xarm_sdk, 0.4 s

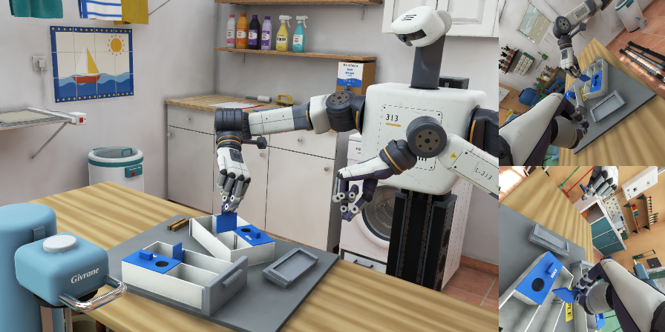R 552 -265 138, 32 -10 -94, 43 90 5, 0, tips 15 38 124, 24 51 126, 6 52 126, -10 43 55, -22 42 50. L 516 24 186, 20 -10 -97, -16 98 -13, 0, tips 11 -42 122, 19 -51 125, 6 -43 68, -10 -41 60, -22 -40 54. Base. Camera 1386 418 541, -77 -58 -27, -61 79 4
right.set_servo_cartesian([551.8, -265.4, 138.3, 176.8, 19.2, 153.7])
right.set_gripper_position(0)
right.move_thumb(15.2, 38.0, 124.5)
right.move_index(24.3, 51.2, 125.9)
right.move_middle(6.3, 52.4, 125.5)
right.move_ring(-10.1, 43.2, 55.5)
right.move_little(-22.0, 41.8, 50.5)
left.set_servo_cartesian([516.2, 24.2, 185.8, -172.3, 10.5, -169.5])
left.set_gripper_position(0)
left.move_thumb(11.1, -42.3, 122.5)
left.move_index(19.2, -50.6, 125.4)
left.move_middle(6.1, -43.3, 67.7)
left.move_ring(-10.0, -40.9, 60.1)
left.move_little(-21.8, -40.4, 54.4)
base.move(0.0, 0.0, 0.0)

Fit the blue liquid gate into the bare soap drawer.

right.set_servo_cartesian([551.8, -265.1, 134.8, 174.4, 19.0, 152.4])
right.move_thumb(17.7, 55.8, 117.8)
right.move_index(21.3, 41.5, 121.9)
right.move_middle(5.7, 44.0, 121.0)
right.move_ring(-10.2, 43.5, 55.3)
right.move_little(-21.4, 41.3, 50.9)
left.set_servo_cartesian([516.3, 24.2, 185.8, -172.3, 10.5, -169.5])
left.set_gripper_position(4)
left.move_thumb(13.2, -43.7, 121.7)
left.move_index(19.0, -49.2, 124.5)
left.move_middle(6.1, -43.3, 67.6)
left.move_ring(-10.1, -40.7, 59.6)
left.move_little(-21.4, -40.5, 54.4)
base.move(0.0, 0.1, 0.0)
